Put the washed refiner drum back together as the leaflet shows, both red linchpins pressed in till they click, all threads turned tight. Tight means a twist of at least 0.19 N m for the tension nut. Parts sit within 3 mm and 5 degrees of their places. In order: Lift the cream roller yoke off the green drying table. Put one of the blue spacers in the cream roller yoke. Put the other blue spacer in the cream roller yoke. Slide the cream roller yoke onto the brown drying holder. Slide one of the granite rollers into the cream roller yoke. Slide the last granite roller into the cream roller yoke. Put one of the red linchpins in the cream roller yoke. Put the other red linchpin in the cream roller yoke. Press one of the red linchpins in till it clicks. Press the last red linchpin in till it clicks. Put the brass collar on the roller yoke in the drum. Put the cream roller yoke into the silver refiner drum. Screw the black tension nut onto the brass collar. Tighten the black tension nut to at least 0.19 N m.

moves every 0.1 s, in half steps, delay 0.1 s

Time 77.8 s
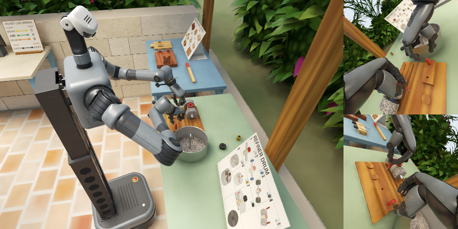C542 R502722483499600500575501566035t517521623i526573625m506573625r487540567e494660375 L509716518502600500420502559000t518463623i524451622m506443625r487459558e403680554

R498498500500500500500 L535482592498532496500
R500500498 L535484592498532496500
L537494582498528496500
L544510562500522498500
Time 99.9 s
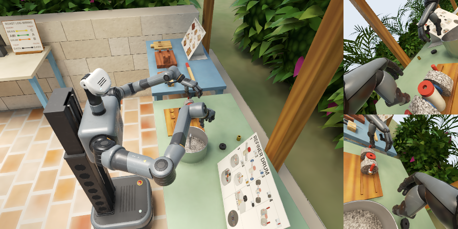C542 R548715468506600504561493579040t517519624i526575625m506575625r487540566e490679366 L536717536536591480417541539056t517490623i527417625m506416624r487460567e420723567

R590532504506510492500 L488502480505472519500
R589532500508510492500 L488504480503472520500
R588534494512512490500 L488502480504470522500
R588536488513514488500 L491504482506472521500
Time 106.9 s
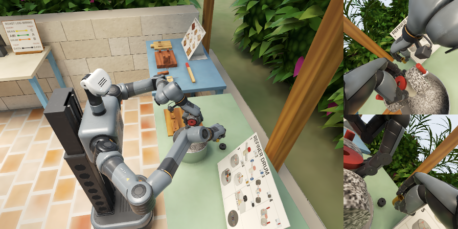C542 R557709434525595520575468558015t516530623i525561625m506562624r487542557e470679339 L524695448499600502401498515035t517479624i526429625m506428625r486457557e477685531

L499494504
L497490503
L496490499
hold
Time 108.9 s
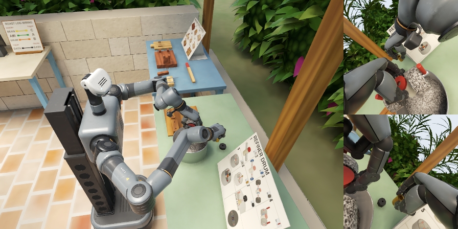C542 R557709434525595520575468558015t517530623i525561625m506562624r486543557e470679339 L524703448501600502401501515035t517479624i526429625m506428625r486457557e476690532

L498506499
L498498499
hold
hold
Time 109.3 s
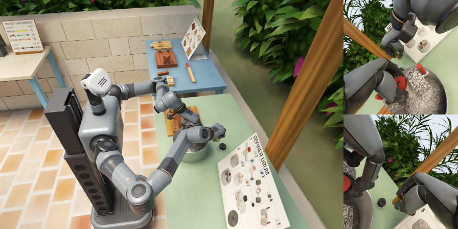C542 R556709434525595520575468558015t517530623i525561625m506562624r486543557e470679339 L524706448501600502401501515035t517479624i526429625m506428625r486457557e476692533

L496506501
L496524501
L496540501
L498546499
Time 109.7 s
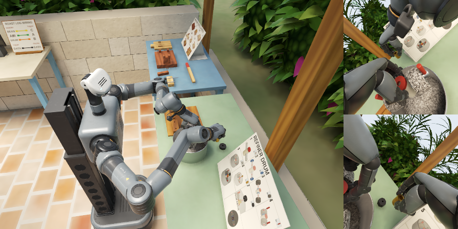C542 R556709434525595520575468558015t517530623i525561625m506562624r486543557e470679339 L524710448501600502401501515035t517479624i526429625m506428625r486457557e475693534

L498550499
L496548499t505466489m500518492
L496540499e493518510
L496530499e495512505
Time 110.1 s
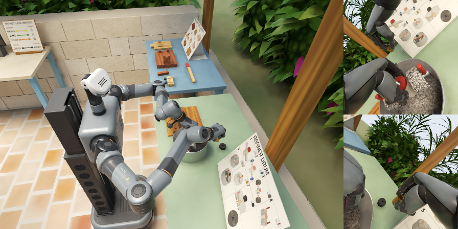C542 R556709434525595520575468558015t517530623i525561625m506562624r486543557e470679339 L524723448501600502401501515035t517479624i526429625m506428625r486457557e474700535

L496518499e497508503
L496508499e497504505
hold
Rt503518494i499490496m500494498
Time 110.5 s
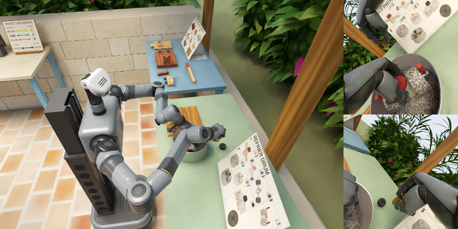C542 R556708434525595520575468558015t517530623i525561625m506562624r486543557e470679339 L524729448501600502401501515035t517480624i526429625m506428625r486457557e473702536

hold
hold
L498502499t502482496i499509498m500509497
Lt500501500i500501500m500501500
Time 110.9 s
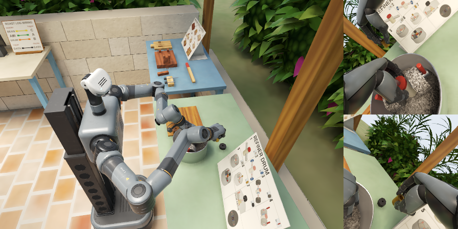C542 R556709434525595520575468558015t517530623i525561624m506562624r486543557e470679339 L524729448501600502401501515035t517480624i526429625m506428625r486457557e473702536

Li500499500m500499500
Lt500501500i500499500m500499500
Lt500501500i500498500m500498500
L498496501t500502500i500498500m500498500
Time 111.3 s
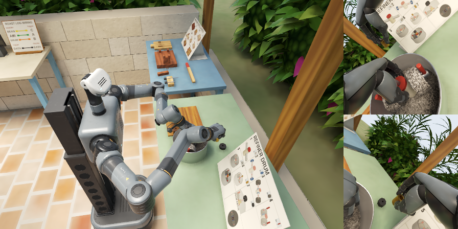C542 R556708434525595520575468558015t517530623i525561624m506562624r486543557e470679339 L524729448501600502401501515039t517482624i526427625m506426625r486457557e473702536

L498480501t500507499i501493499m500492499r500501504
L498462501t500510499i501490499m500488499r500501505
L500448500t500507500i501492500m500492500r500501505
L500438500t500503500m500498500r500501505
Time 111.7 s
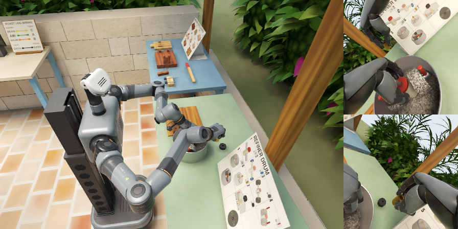C542 R556708434525595520575468558015t517530623i525561624m506562624r486543557e470679339 L523724447501600502401501515053t517488623i527420624m506418624r487458560e473700536

L501434502r500501505
R496494501 L503436503t500499500
R487476506500498500500 L519450516500504500500
R475456509499494502500 L538468531500508500500e494480516
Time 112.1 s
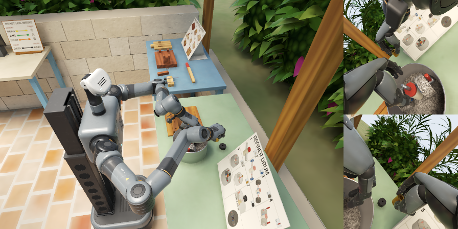C542 R556708434525595520575468558015t517530623i525561624m506562624r486543557e470679339 L524711448501600502401501515059t517491623i527416625m506415624r487459566e475694534

R465438516497492503500 L555498547500512500500e486492531
R457426518497492503500 L568520558500516500500e481512534
R451424520497490503500 L575532562500516500500e481518530
R448432521497488505500 L575534560500516500500
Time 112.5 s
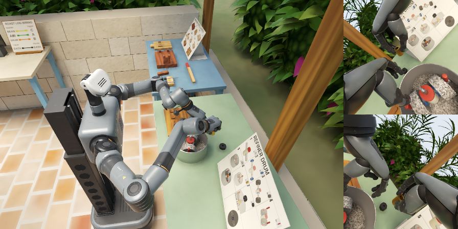C542 R549696437523595520572470562015t517530623i525561624m506562624r486543557e469674339 L535709457501600502403500524058t517491623i527416625m506415624r487459566e472693539

R436464524495486505500 L574536556500518500500
R429498528495484505500 L578536551498518501500
R435534526497486505500 L582542540498522501500
R446558523497488505500 L580546519499526498500
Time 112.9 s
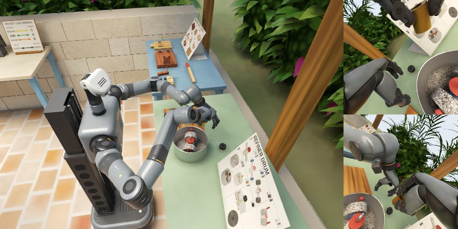C542 R535687442518597519566474570015t517530623i525561624m506562624r486543557e467670339 L551717470500600502407499537058t517491623i527416625m506415624r487459566e470696542

R455568519497488505500e492506492 L569548481499530498500
R463566515497490505500e494506493 L557548445500532500500
R475550507e499514496 L541542422500530500500
R488536503501498502500e498514494 L525536412499526498500
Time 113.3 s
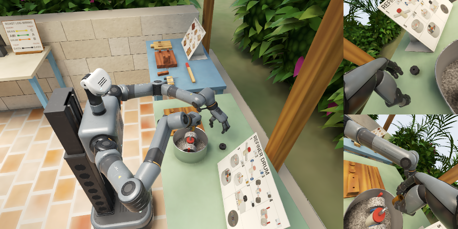C542 R524701447513597518561478576015t517530623i525561624m506562624r486543557e466671337 L567727468499600501418499557058t517491623i527416625m506415624r487459566e476698531

R496518501 L516530423499522498500
L511522443499516498500
L506510469500508500500
R499498502
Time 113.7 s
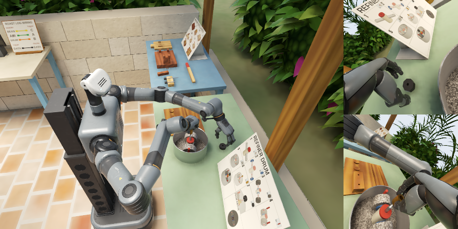C542 R523706447512598519560478577015t517530623i525561624m506562624r486543557e465673337 L572734452500600501429499570058t517491623i527416625m506415624r487459566e481698516

hold
hold
hold
L499500498
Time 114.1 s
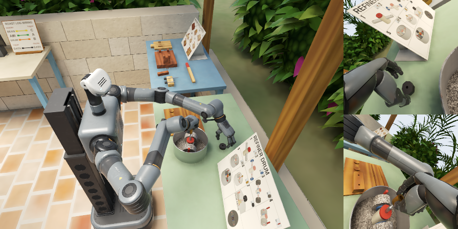C542 R522706447512598519560478577015t517530623i525561624m506562624r486543557e465673337 L573734451499600501429499571058t517491623i527416625m506415624r487459566e481698514

R502500499
R504502499
hold
hold
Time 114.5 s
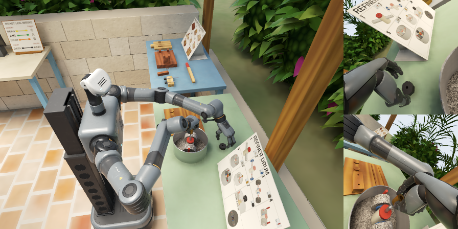C542 R523706447512598519560478577015t517530623i525561624m506562624r486543557e466674337 L573734451499600501429499571058t517491623i527416625m506415624r487459566e481698514

hold
R498500499504500501500 L498510499498500499500
R498504499506500500500 L499524498
R498510499504500501500 L500534500
R498516501 L500534500500502500500
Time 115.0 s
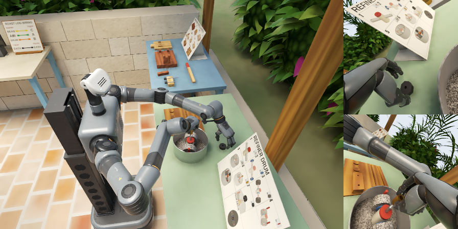C542 R523707447512597521560476576015t517530623i525561624m506562624r486543557e465674336 L572737451500600500429500571058t517491623i527416625m506415624r487459566e480700514

R498520501 L500530500
R498522501 L498522501
R500524500 L498512501
R500524500
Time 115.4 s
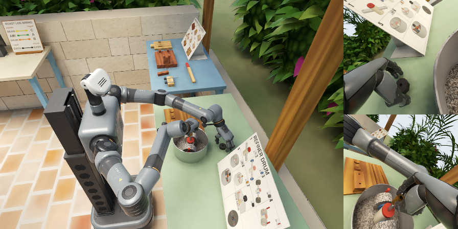C542 R522711447511597522560476576015t517530623i525561624m506562624r486543557e464676335 L573743451500600500430500571058t517491623i527416625m506415624r487459566e480703514

R500520500
R500514500
hold
hold
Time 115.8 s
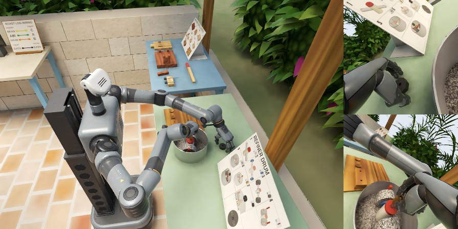C542 R523716447511597522560476576015t517530623i525561624m506562624r486543557e465678335 L573744451500600500430500571058t517491623i527416625m506415624r487459566e480703514

hold
hold
hold
L502498501
hold
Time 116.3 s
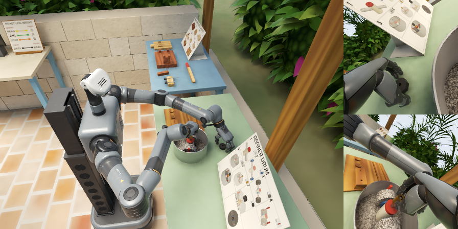C542 R523716447511597522560476576015t517530623i525561624m506562624r486543557e465678335 L572744451500600500430500571058t517491623i527416625m506415624r487459566e480703514

hold
L500500500
hold
Lt500497500i500502500m500503500
Lt500494500i500504500m500505500
Li500505500m500505500
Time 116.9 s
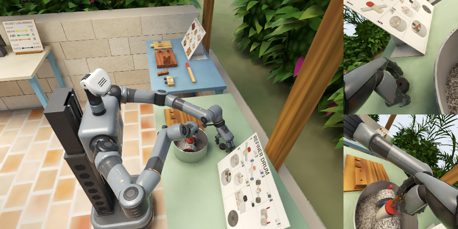C542 R523716447511597522560476576015t517530623i525561624m506562624r486543557e465678335 L573744451500600500430500571057t517490623i527416625m506416624r487459566e480703514

Lt500495500i500505500m500505500
Lt500496500i500505500m500505500
Lt500496500i500505500m500505500
Lt500497500i499505500m500505500
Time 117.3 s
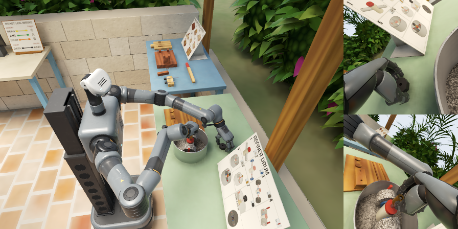C542 R523716447511597522560476576015t517530623i525561624m506562624r486543557e465678335 L573744451500600500430500571044t517484623i526422625m506423625r487459566e480703514

Lt500497500i499506500m500505500
Lt500497500i499506500m500505500
Lt500496500i499506500m500505500
Lt500498500i500502500m500501500
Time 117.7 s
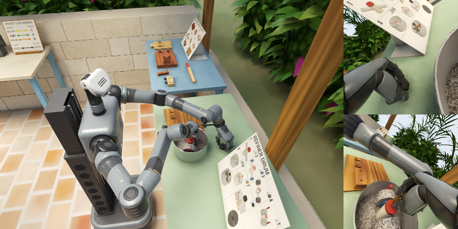C542 R523716447511597522560476576015t517530623i525561624m506562624r486543557e465678335 L573744451500600500430500571036t517481623i526429625m506429625r487459566e480703514

Lt501490498i500505498m500504498r500500498
Lt501482496i499508497m500507497r500500497
Lt502480496i499509498m500508497r500500497
R498502501 L498496501t501480496i499510498m500509497r500500497
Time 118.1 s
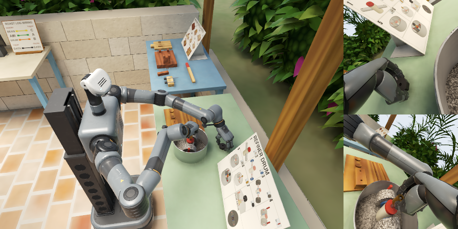C542 R523716447511597522560476576015t517530623i525561624m506562624r486543557e465678335 L573744451500600500430500571033t517480623i526431624m506430624r487459564e480703514

R498512501 L498482501r500500497
R498522501 L500466500r500500497
R500522500 L500450500r500500497
R500516500 L500442500
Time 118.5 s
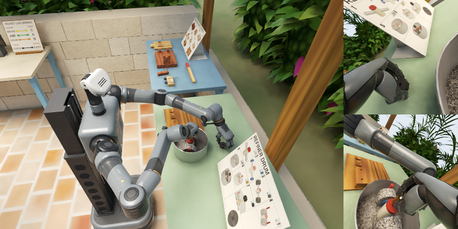C542 R523718447511597522560476576015t517530623i525561624m506562624r486543557e465679335 L573740451500600500430500571032t516479623i526431625m506430624r487459561e480701514

R498508501 L500448500t502481495r500499498
L501462502
L501480502
Lr500499499
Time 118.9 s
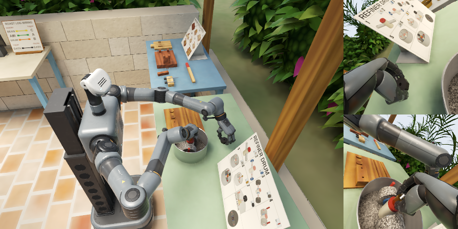C542 R523721447511597522560476576015t517531623i525561624m506563624r486543557e465680335 L573730451500600500430500571032t516479623i526431625m506430624r487459558e481696514

hold
hold
Rt501509497i500494498m500497499
R500498500t500501500i500499500m500499500
Rt500499500i500501500m500501500
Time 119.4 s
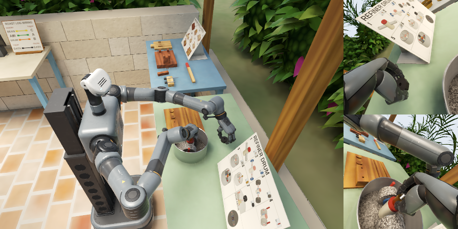C542 R523721447511597522560476576016t517530623i525562624m506563624r486543557e465680335 L573729451500600500430500571032t516479623i526431625m506430624r486458557e481696513

R500500500t500499500i500502500m500502500
Rt500499500i500502500m500502500
R500496500t500498500i500503500m500503500
R498478501t500492500i501509500m500508500r500499504
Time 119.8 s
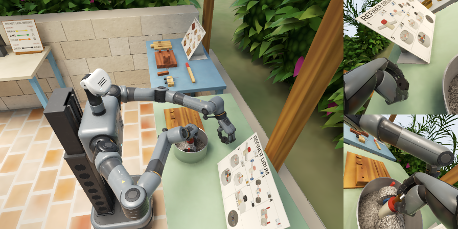C542 R523721447511597522560476576021t517528623i525564625m506565625r486543557e465680335 L573729451500600500430500571032t516479623i526431625m506430624r486458557e481696513

R498458501r500499505
R498442501r500499505
R502432493r500499505
R512438468503504497500r500499505
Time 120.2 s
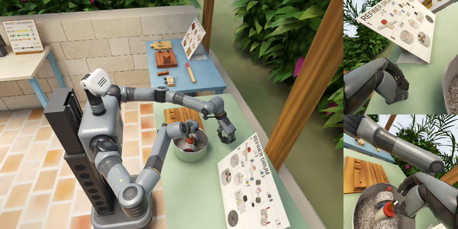C542 R523711447511597522560476576036t517521623i526573625m506573625r487541562e465677335 L573729451500600500430500571032t516479623i526431625m506430624r486458557e481696513

R523446440506506492500 L498498499500498500500e500492506
R529456417508508490500 L493494498500490500500
R531462408508508490500 L489488499502480499500
R533462408508508490500 L488486501500470500500
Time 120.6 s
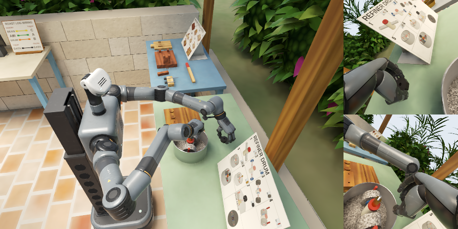C542 R528699433518595526562469572037t517520623i526573625m506573625r487541566e454670331 L572728451500600500426500567032t516479623i526431625m506430624r486458557e481695515

R535458407507510490500 L486484502500466500500
R535454409507510490500 L485484500500464500500
R534452412508508492500 L485480498500464500500
R532448412508508492500 L485482498500464500500
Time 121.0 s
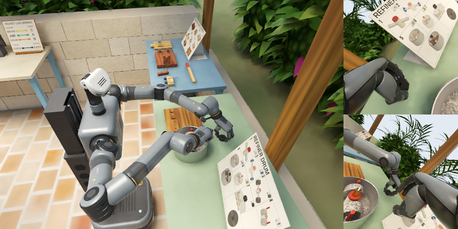C542 R537690412528591530564459565037t517520623i526573625m506573625r487541566e439664327 L569724451500600500411500546032t516479623i526431625m506430624r486458557e480695519

R531450417507508490500 L485482500500462500500
R524458431506506492500 L485482500502462501500
R519468449505506495500 L485482500502464501500
R511484472 L485484498500464500500
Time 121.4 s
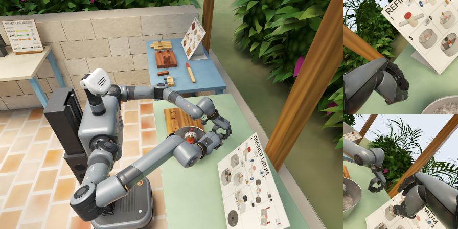C542 R543679396535587534564451559037t517520623i526573625m506573625r487541566e432662327 L566720451500600501402500518032t516479623i526431625m506430624r486458557e480694519

L485484498500464500500
L485482500500464500500e505482486
R499500502 L485482500501464502500e503484482
L484482500501464502500e504490478
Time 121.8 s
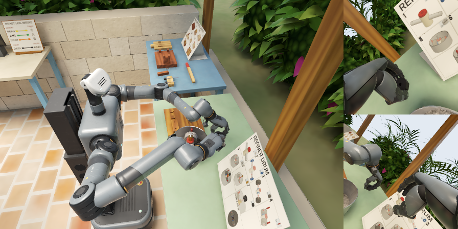C542 R544678394536587534565451558037t517520623i526573625m506573625r487541566e432661327 L563717450500600500401500490032t516479623i526431625m506430624r486458557e481692517

L483482498502464499500e504490476
L485482498502464499500e503486474
L485482500501464502500t503481496
L484484500501464502500
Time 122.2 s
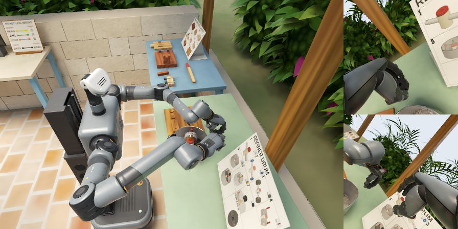C542 R544678394536587534565451558037t517520623i526573625m506573625r487541566e432661327 L559713450500600501407500463032t516479623i526431625m506430624r486458557e482690512

L484484500502464499500
L483482498502464499500
L481482499501464502500
L481484499501464502500e499470475
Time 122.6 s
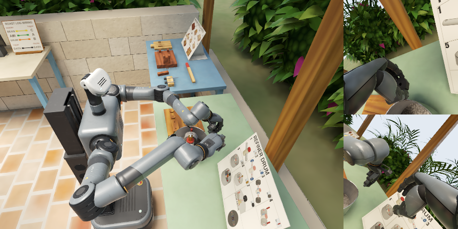C542 R544678394536587534565451558037t517520623i526573625m506573625r487541566e432661327 L555709450500600501421500438032t517479623i526431625m506430624r486458557e483688505

L479486500500464500500e499458482
L477484500502464499500e497448482
L477484500502464501500e493434481
L475484499501464502500e488424480
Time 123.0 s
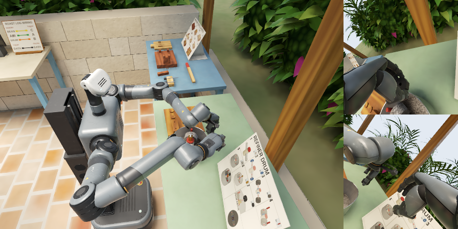C542 R544678394536587534565451558037t517520623i526573625m506573625r487541566e432662327 L551706450500600501442501419032t517479623i526431625m506430624r486458557e482680500

L473486499500462500500e484430480
L469484500500464500500e481432478
L465486499501464502500e478438475
L452488501501464502500e476438480
